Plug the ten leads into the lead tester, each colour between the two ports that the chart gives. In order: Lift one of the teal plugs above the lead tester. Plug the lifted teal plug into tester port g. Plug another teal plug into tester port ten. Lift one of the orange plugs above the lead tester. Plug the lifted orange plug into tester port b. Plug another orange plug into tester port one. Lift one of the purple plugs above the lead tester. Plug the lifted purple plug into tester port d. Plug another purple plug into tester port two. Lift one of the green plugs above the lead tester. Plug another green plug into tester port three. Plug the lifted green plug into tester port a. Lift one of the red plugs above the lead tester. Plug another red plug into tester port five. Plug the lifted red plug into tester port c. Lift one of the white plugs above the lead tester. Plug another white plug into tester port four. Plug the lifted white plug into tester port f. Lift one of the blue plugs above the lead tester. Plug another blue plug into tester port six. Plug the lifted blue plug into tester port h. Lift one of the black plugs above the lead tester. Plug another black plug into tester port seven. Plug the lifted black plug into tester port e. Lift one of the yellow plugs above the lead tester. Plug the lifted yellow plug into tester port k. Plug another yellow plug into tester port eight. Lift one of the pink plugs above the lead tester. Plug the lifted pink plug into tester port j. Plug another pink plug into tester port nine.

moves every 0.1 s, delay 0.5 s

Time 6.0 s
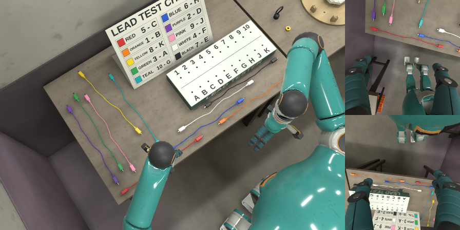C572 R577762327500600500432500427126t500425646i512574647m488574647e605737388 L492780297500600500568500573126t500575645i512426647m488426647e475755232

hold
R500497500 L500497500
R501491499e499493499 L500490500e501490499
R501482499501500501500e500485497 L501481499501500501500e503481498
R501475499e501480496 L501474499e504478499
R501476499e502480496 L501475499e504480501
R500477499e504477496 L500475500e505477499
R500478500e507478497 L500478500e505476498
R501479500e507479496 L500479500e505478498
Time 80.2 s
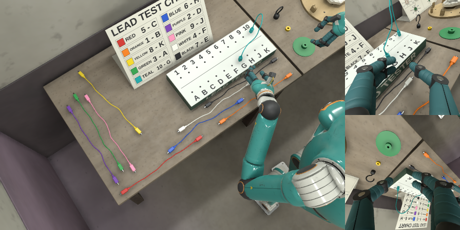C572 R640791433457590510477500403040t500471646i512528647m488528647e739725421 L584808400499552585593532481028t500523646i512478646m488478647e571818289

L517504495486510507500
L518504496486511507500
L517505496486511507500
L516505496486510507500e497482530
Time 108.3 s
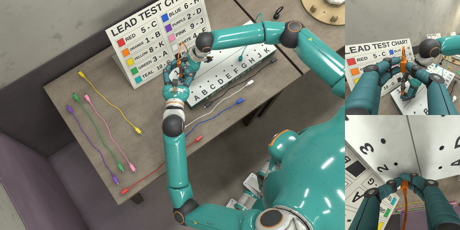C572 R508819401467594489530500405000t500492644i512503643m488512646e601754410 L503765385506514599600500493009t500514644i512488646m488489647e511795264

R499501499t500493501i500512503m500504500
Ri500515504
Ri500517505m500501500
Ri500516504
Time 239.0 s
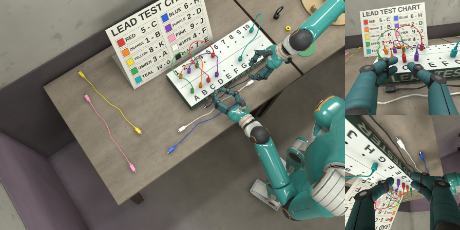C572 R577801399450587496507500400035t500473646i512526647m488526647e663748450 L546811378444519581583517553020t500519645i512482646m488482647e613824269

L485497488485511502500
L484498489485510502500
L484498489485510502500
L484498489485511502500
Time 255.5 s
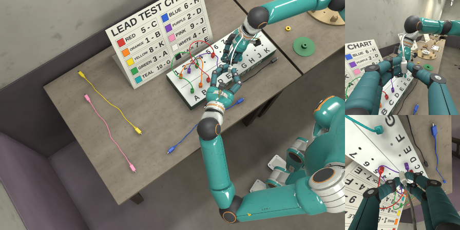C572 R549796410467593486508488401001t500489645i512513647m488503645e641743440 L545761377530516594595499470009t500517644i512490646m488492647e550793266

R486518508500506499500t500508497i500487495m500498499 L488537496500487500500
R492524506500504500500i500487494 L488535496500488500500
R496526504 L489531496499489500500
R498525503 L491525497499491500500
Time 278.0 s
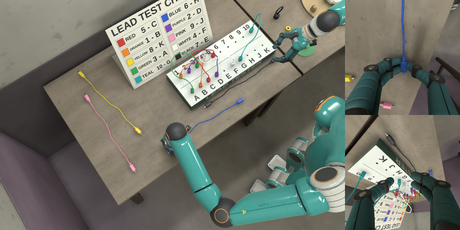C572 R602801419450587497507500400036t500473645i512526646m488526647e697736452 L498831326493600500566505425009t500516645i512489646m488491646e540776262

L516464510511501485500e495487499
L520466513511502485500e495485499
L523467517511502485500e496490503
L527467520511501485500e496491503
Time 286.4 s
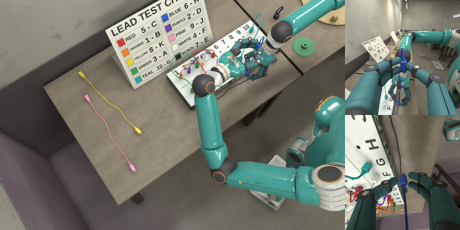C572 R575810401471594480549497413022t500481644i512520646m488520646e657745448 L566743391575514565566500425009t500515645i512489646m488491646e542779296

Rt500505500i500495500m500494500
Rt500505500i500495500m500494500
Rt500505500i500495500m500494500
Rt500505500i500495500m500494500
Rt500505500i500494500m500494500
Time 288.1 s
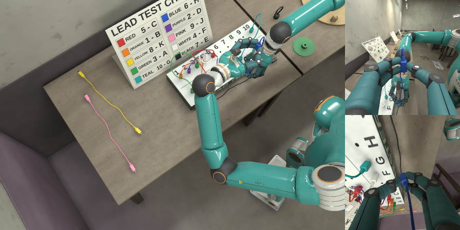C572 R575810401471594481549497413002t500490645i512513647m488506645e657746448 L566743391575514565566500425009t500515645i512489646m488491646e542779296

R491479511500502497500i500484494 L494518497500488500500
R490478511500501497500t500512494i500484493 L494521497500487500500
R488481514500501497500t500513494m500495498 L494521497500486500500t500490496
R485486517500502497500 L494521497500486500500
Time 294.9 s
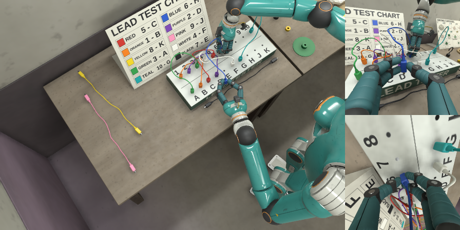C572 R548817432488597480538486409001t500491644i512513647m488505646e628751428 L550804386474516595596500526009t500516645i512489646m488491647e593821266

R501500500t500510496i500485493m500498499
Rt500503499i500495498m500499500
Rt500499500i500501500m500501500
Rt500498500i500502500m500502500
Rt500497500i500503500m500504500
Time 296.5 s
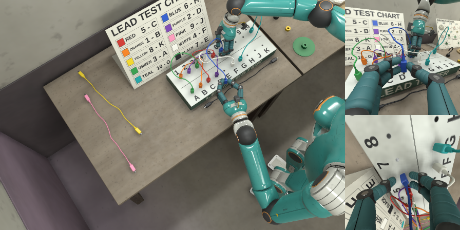C572 R549817432488597480538486409027t500478645i512522647m488523646e628751429 L550804386474515595596500526009t500516645i512489646m488491647e593821266

R517470493499499502500t500498500i500501499m500502500
R524472488499499505500
R530479483499499506500t500497500i500502500m500502500
R535484481499499507500
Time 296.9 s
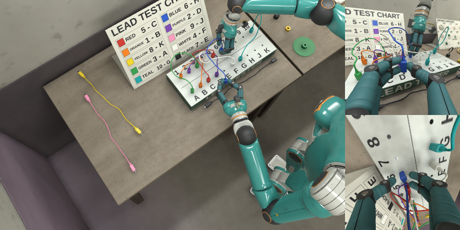C572 R549813432488597480538486408027t500478645i512522647m488521646e630748430 L550804386474515595596500526009t500516645i512489646m488491647e593821266

R537486481499498507500t500499500e546491521
R540492484499498507500i500501500e547492518
R542497488499498507500e549496514
R543501492499498507500e551498511
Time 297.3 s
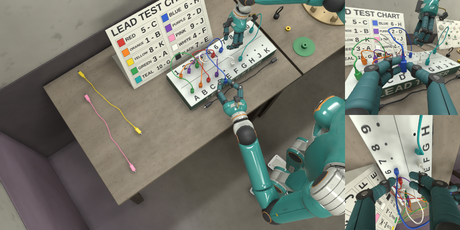C572 R556800430484597480539488409029t500476645i512522646m488522646e641741440 L550804386474515595596500526009t500516645i512489646m488491647e593821266

R541504496499499507500i500501500m500501500
R536513505498499506500
R530515515499498506500t500499500i500501500m500502500
R527519523499498506500i500501500
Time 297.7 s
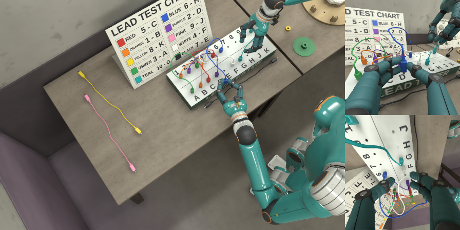C572 R572794422474594479542492410031t500475645i512523647m488523646e661737449 L550804386474515595597500526009t500516645i512489646m488491647e593821266

R525520527499499506500t500498500i500501500
R521517525500499505500t500499500i500501500
R516513520500499504500
R511509513500499503500
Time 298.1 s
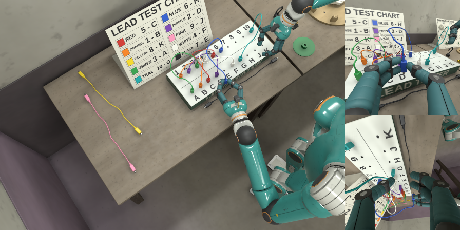C572 R588795420465591478544495410032t500475645i512524647m488524646e682737453 L550804386474515595597500526009t500516645i512489646m488491647e593821266

R506506507500500502500
R503503503
R501501501
hold
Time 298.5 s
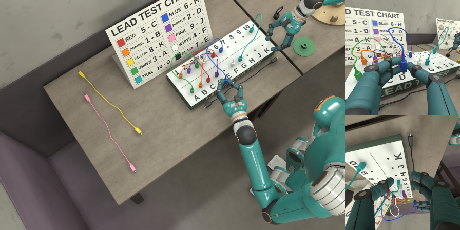C572 R599803431458587476546498411035t500473645i512525647m488525646e698738452 L550804386474515595597500526009t500516645i512489646m488491647e593821266

hold
hold
hold
B499495500
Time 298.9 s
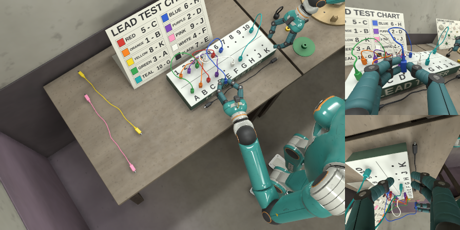C572 R603806436454586476547500412035t500473645i512526647m488525646e702739452 L550804386474515595596500526009t500516645i512489646m488491647e593821266

B496487500
B494480499
B494480499
B496485499
hold
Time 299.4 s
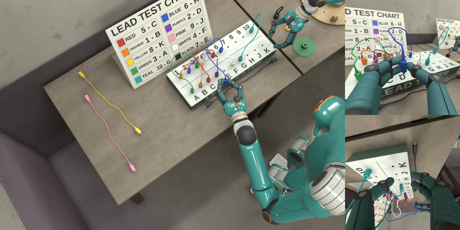C572 R603806436454586476547500412035t500473645i512526647m488525646e702739452 L550804386474515595596500526009t500516645i512489646m488491647e593821266

hold
hold
hold
hold
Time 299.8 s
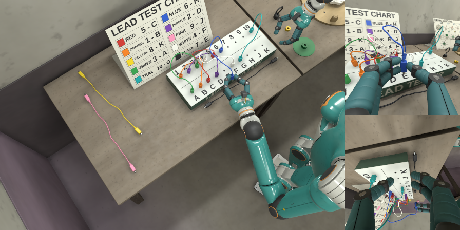C572 R611806441454586476547500412035t500473645i512526647m488525646e708739456 L558804391474515595597501526009t500516645i512489646m488491647e599821270

Li500509496m500507497
hold
hold
hold
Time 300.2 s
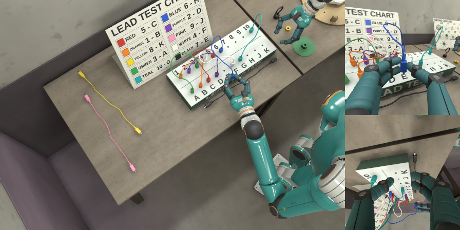C572 R610806441454586476547500412035t500473645i512526647m488525646e710739457 L557804391474515595597500526009t500516645i512489646m488491647e600821271

hold
Le490496495
Le477491489
Le470487486
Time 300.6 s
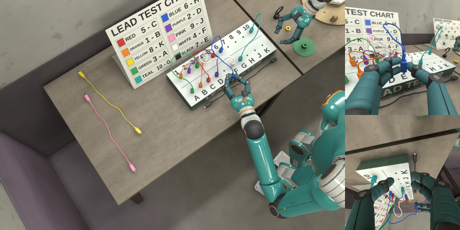C572 R610806441454586476547500412035t500473645i512526647m488525646e710739457 L557804391474515595597500526009t500516645i512490646m488491647e600821271

Le469486487
Le471485489
Le472484491
Le473483493
Le474483494
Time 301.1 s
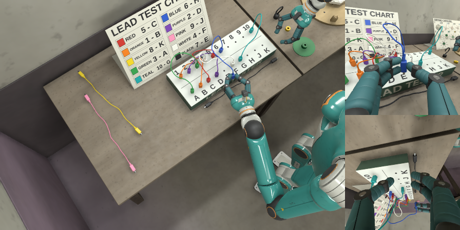C572 R610806441454586476547500412035t500473645i512526647m488525646e710739457 L557804391474515595597500526009t500516645i512490646m488491647e596819269

Le475482495
Le478483497
L502500502e489492501
L505501504500498500500e501503506
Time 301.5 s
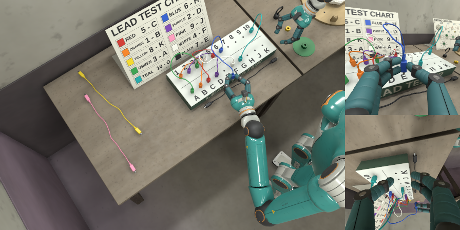C572 R610806441454586476547500412035t500473645i512526647m488525646e710739457 L558804391474515595597500526009t500516645i512490646m488491647e583813264

L512501508500496501500
L519501512500494502500
L523501515501493502500
L525501517501492502500
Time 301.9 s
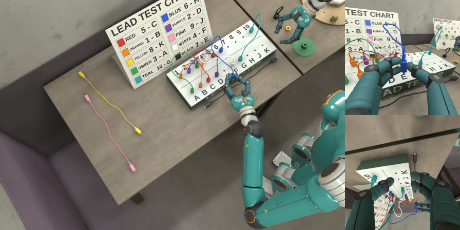C572 R610806441454586476547500412035t500473645i512526647m488525646e710738457 L557804391474515595597500526009t500516645i512490646m488491647e573805262

L526502518501491502500e543523529
L527501520501491502500e544518531
L524503522501491502500e546514532
L521506524500490503500e547510533
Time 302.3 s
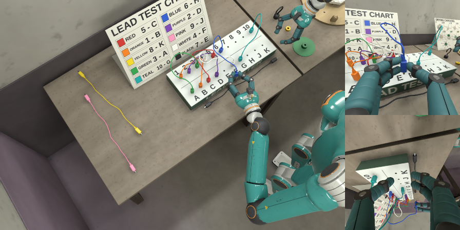C572 R610806441454586476547500412035t500473645i512526647m488525646e710739457 L562804395469515594595502531009t500516645i512490646m488491647e578810267

L516509526500490503500e545506533
L511511527501490502500e541501533
L508512527501490502500e535497533
L507512527501491503500e522494532
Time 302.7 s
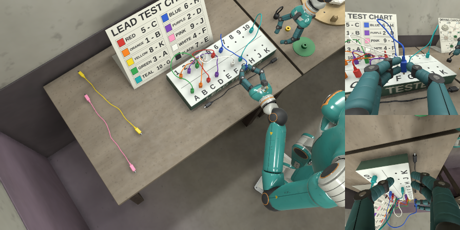C572 R610806441454586476547500412035t500473645i512526647m488525646e710739457 L573805403457512589590504543009t500516645i512490646m488491647e596820279

L503511522501494502500e507494525
L497510516500497501500
L494508510
L496505506
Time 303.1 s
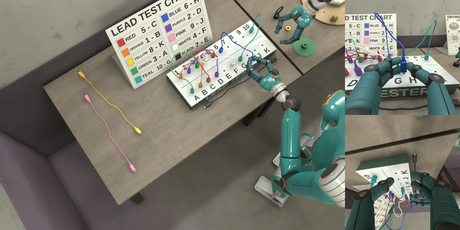C572 R610806441454586476547500412035t500473645i512526647m488525646e710739457 L579807412445510583584507554009t500516645i512490646m488491647e615823294

L498502502
hold
hold
L500501500
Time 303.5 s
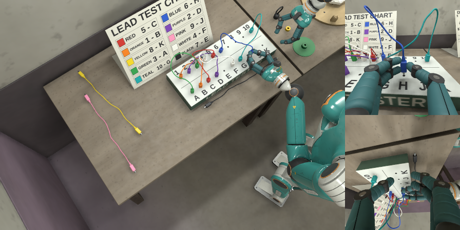C572 R610806441454586476547500412035t500473645i512526647m488525646e710739457 L581812423436507576577508564009t500516645i512490646m488491647e620821305

hold
hold
hold
hold
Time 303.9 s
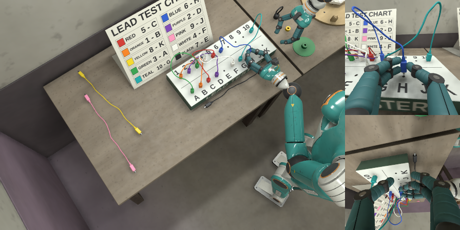C572 R610806441454586476547500412035t500473645i512526647m488525646e710739457 L579814425436507576577509564009t500516645i512490646m488491647e619820306

hold
L499501500
L499503500
L500504499
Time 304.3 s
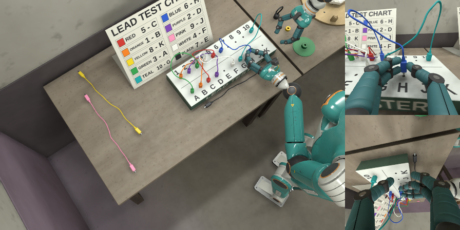C572 R610806441454586476547500412035t500473645i512526647m488525646e710739457 L579815425436507576577509564009t500516645i512490646m488491647e619820306

L500503499
hold
hold
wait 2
L500501501
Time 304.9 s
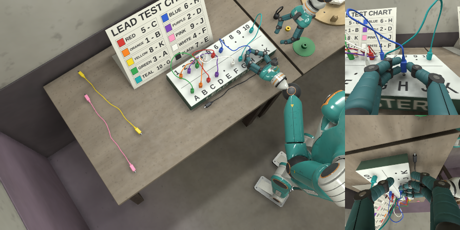C572 R610806441454586476547500412035t500473645i512526647m488525646e710739457 L579816425436507576577509564009t500516645i512490646m488491647e619820306

L500502501
L501503501
L501504500
L500504500t500488495
L500505500t500486494i500509496m500509497
L500506500t500485493i500511495m500510496
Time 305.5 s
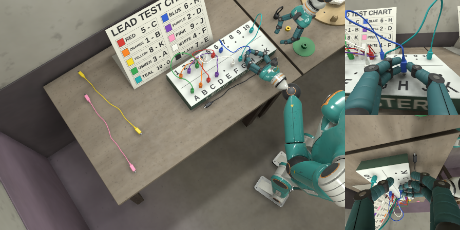C572 R610806441454586476547500412035t500473645i512526647m488525646e710739457 L579816425436507576577509564009t500516645i512490646m488491646e619820306

L500507500t500485493m500511495
L499507500
L499508500i500512495m500512495
L499508500
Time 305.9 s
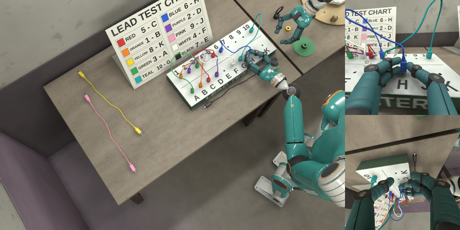C572 R610806441454586476547500412035t500473645i512526647m488525646e710739457 L579817425436507576577509564009t500516645i512490646m488491647e619820306

L499509499
L499508499
hold
L500508499
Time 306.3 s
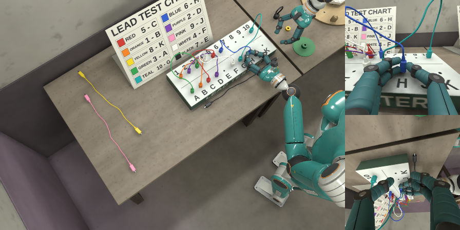C572 R610806441454586476547500412035t500473645i512526647m488525646e710739457 L579818425436506576577509564008t500515645i512489646m488490647e620820306

hold
hold
L500505500
L500503500
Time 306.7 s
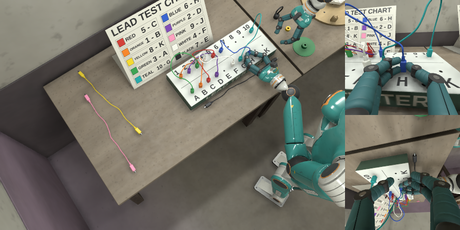C572 R611806441454586476547500412035t500473645i512526647m488525646e710739457 L579819425436506576577508564008t500515645i512489646m488490647e619820306

L500500500
L500497500
hold
Lt500488495i500511495m500510496
Lt500487495i500512495m500511496
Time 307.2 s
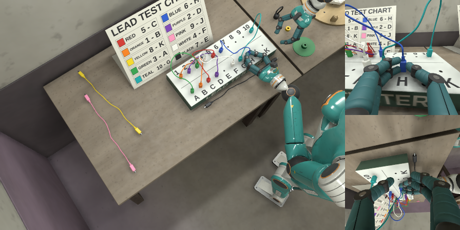C572 R610806441454586476547500412035t500473645i512526647m488525646e710739457 L579819425436506576577509564008t500515645i512489646m488490647e620820306

Lt500486494m500512495
hold
L500499500
L501500500t500489495i500509496m500509496
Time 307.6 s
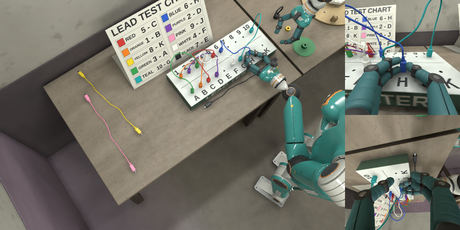C572 R610806441454586476547500412035t500473645i512526647m488525646e710739457 L579818425436508576577509564008t500515645i512489646m488490647e620821306

Lt500496499i500503499m500503499
Lt500501500i500499500m500499500
Lt500502500i500498500m500498500
L500501500t500503500i500497500m500497500
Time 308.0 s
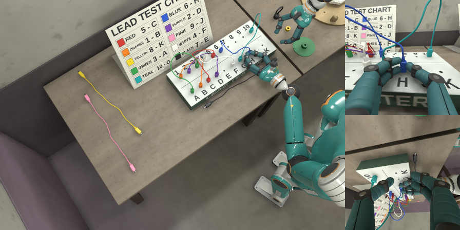C572 R610806441454586476547500412035t500473645i512526647m488525646e710738457 L579818425436508576577509564008t500515645i512489646m488490647e620820306

Lt500504500i500496500m500497500
Lt500502500
Lt500500499i500497500m500496500
Lt500499500i500498500m500495499
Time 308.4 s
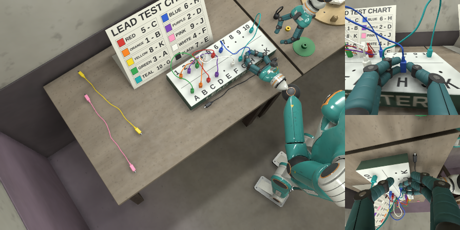C572 R610806441454586476547500412035t500473645i512526647m488525646e710738457 L579818425436507576577509564011t500516645i512488646m488489647e620820306

Li500498500
L500500499t500500501m500498500
L503499495t500501500
L507497490
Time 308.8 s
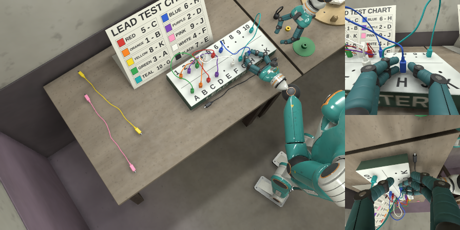C572 R610806441454586476547500412035t500473645i512526647m488525646e710739457 L579818425436507576577509564018t500520645i512484646m488486647e620820306

L511494482499501500500e505505483
L514492475498502500500e505506476
L513491473495503501500e502506474
L509489474492505501500e494504476
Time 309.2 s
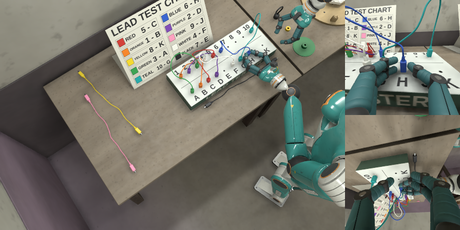C572 R610806441454586476547500412035t500473645i512526647m488525646e710739457 L579818425436507576577509564020t500519646i512482646m488481647e620820306

L502489478489508501500
L496489481487510502500
L493490482485510502500
L492490482485510502500t500504500i500495500m500495499
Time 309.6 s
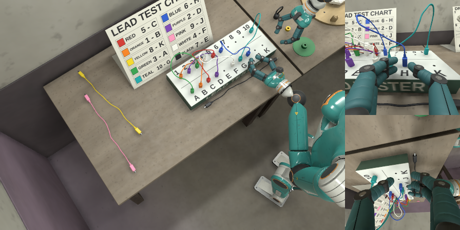C572 R610806441454586476547500412035t500473645i512526647m488525646e710739457 L585816416437509577578510562021t500520645i512482646m488482647e622822298

L492489483485510502500t500506500i500493500m500494499
L492490483485511501500t500504500i500495500m500496500e457490498
L492491484485511501500t500509500i500490500m500491500e457488500
L490493484485510502500t500504500i500495500m500495500e460486501
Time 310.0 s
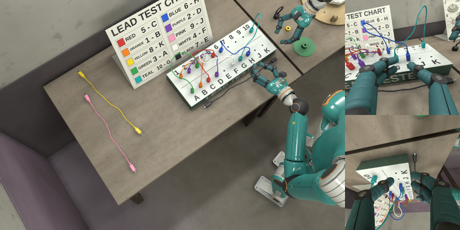C572 R610806441454586476547500412035t500473645i512526647m488525646e710739457 L585811406447522582584522549021t500520645i512482646m488482647e615824289

L488495485485510502500t500511500i500489500m500488500
L487497486485511501500t500504500i500496500m500496500
L486498486485511501500t500511500i500490500m500489500
L485499485485510502500t500504500i500496500m500496500
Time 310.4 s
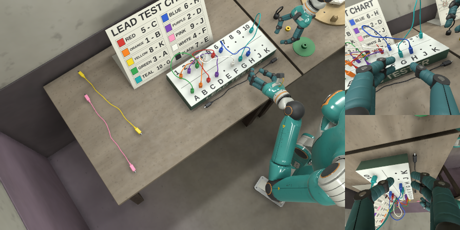C572 R610806441454586476547500412035t500473645i512526647m488525646e710739457 L582807399459540582590533529031t500525645i512476646m488477646e598821286

L485499485485510502500t500511500i500489500m500489500
L485500485485510501500t500503500i500496500m500496500
L486500486485511501500t500510500i500489500m500489500
L487500486484511502500t500503500i500496500m500496500
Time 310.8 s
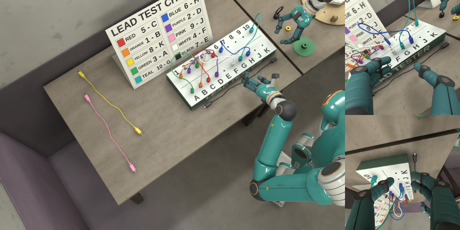C572 R610806441454586476547500412035t500473645i512526647m488525646e710739457 L578806393469554578592539509049t500533645i512468646m488468646e581814286

L486500486484510502500t500511500i500489500m500489500
L485500487485510502500t500504500i500497500m500497500
L485500487485510501500t500511500i500490500m500490500
L485500487485510501500t500503500i500497500m500497500e481476503
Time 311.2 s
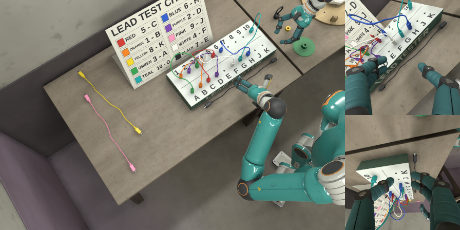C572 R610806441454586476547500412035t500473645i512526647m488525646e710739457 L571806385480572567590540483066t500542645i512459646m488459646e569806286

L484501487485511502500t500511500i500489500m500490500e479471501
L484501487485511502500t500515500i500485500m500485500e478468500
L483503486485510502500t500519500i500485501m500485501e479467499
L481504486485510502500t500514499i500490500e482468500
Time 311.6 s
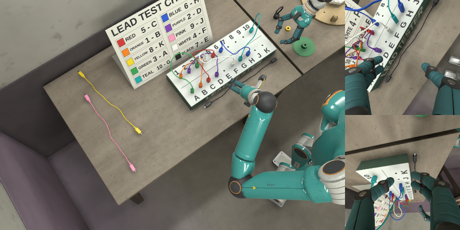C572 R610806441454586476547500412035t500473645i512526647m488525646e710739457 L565806379487585551585536461083t500551646i512451647m488451647e559797287

L480504487485510501500t500506499i500492499m500492499e485469501
L480504488486510501500m500495499e488471503
L481508488487509502500e492480503
L484513489488508501500t500501500i500499500e494486502
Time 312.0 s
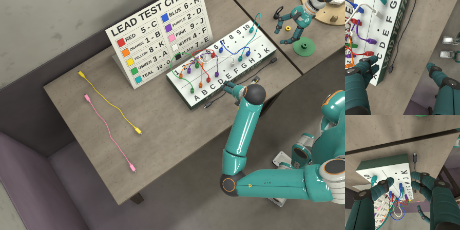C572 R610806441454586476547500412035t500473645i512526647m488525646e710739457 L559807372492594532576527441112t500565646i512437647m488437647e550785287

L489518492492506501500e496489501
L493518496496503501500e499496500
L496515498498502501500e501502500
L499510499499501500500
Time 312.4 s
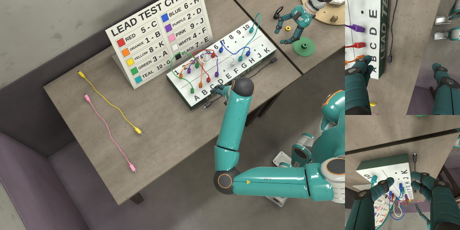C572 R610806441454586476547500412035t500473645i512526647m488525646e710738457 L550809366493599512565514425126t500574645i512427646m488427647e544771287

L500505500
hold
hold
hold
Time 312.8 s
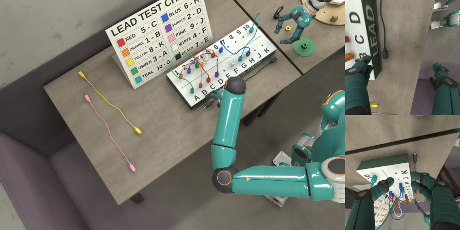C572 R610806441454586476547500412035t500473645i512526647m488525646e710739457 L546816363493600502559506420126t500575645i512426646m488426647e542767288

L507506503498500499500
L513513506496500498500
L513517508496500497500
L509518508496500497500
L505518506
